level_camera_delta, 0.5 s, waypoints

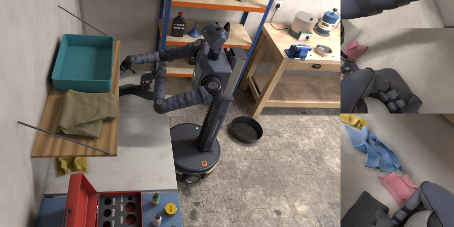R -242 1339 1463, -22 97 -15, -79 -26 -56, 0, tips 13 37 125, 17 50 125, 4 49 125, -13 47 122, -27 49 110. L 2 1342 1504, 0 100 0, 91 0 -42, 1, tips 15 -39 123, 20 -56 125, 4 -55 124, -13 -51 122, -28 -53 109. Base. Camera 2204, 10 73 68, 99 -13 0

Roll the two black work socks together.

R502525477508500489500t505526489i503486494m501494496r500500500l500500500 L503526478500500500499t503482492i500511495m500504498r500499500l500500500
